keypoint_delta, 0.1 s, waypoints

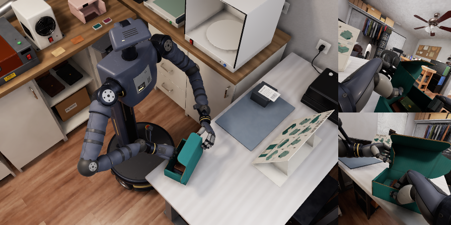R 15 1558 817, 50 80 33, 84 -34 -43, 0, tips 16 40 123, 17 51 125, 7 45 63, -10 42 56, -22 42 51. L 147 1482 809, -50 31 -81, -69 43 59, 34, tips 16 -14 124, 21 -62 126, 4 -63 125, -12 -63 121, -28 -68 109. Base. Camera 2418, -1 82 57, 100 1 0

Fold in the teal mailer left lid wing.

R500506500496501502503498498t501532483i507469481m500499500r500500500l500500500 L502504496503498497497502503t499499500i500499500m500508500r500508500l501510500 B500500500
